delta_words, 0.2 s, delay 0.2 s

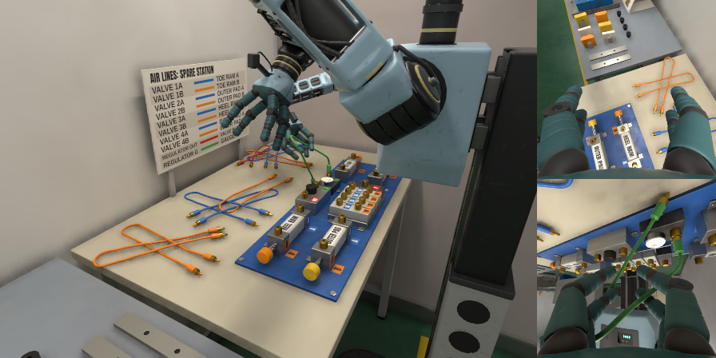R 107 350 1010, 42 64 -64, 83 0 55, 25, tips 18 -21 131, 19 21 131, -19 21 131, -19 -21 131. L -39 181 644, -50 77 -41, -64 0 77, 112, tips 19 66 131, 19 -66 131, -19 -66 131, -19 66 131. Base. Camera 495, -1 40 92, 100 2 0

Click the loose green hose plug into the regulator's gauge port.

R left 5 up 16 away 7 tipaway 0t500500500i500500500m500500500r500500500 L right 0 tipaway 0 B500500500
